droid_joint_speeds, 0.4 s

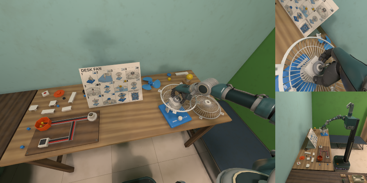R joints 50 78 -71 99 82 -34 -5, 511 -355 154, 0 0 -100, 92 40 0, 51, tips 16 14 125, 24 80 126, 6 80 125, -10 41 62, -22 40 56. Torso joints 808. Base. Camera 129 -21 727, 65 -12 -75, -19 -98 0

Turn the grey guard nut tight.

[0.01, -0.27, 0.23, -0.59, 1.09, -0.80, -2.13, 0.47, -0.003, 0.001, 0.000, 0.000, 0.000, 0.000, 0.000, 0.000, 0.000, 0.000, -0.001, 0.007, -0.001, 0.001, 0.003, 0.000, 0.000, 0.000, 0.000]
